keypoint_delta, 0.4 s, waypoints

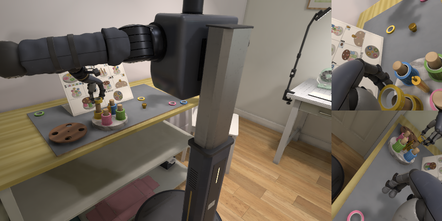R 66 387 1160, 0 100 0, -71 0 -70, 59, tips 15 10 125, 24 83 126, 6 84 125, -10 40 66, -21 39 59. L -319 414 917, 0 100 0, -36 0 -93, 41, tips 15 -18 124, 24 -74 126, 7 -74 125, -10 -41 57, -22 -42 52. Base. Camera 550, 2 45 89, 100 -4 0

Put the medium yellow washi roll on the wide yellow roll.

R500500501502499502496499496t500500500i500500500m500500500r500500500l500500500 L499518500505500513495500486t501493499i499504499m500503499r500501501l501502501 B500500500
